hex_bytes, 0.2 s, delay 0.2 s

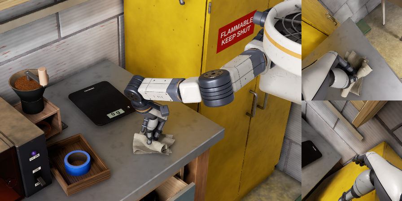R 61 724 1568, 0 100 0, -83 0 56, 96, tips 15 -12 123, 21 106 124, 4 106 125, -13 107 122, -28 104 102. L 10 1039 1200, -20 96 -18, -68 -26 -69, 0, tips 16 -40 125, 23 -52 126, 4 -48 126, -13 -47 122, -28 -49 109. Camera 1081, 0 59 80, 100 -1 0

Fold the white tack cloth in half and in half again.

800800800800800800000800800800800800800800800800800800800800800800800800800800800800FFF800800800800800800800800800800800800800800800
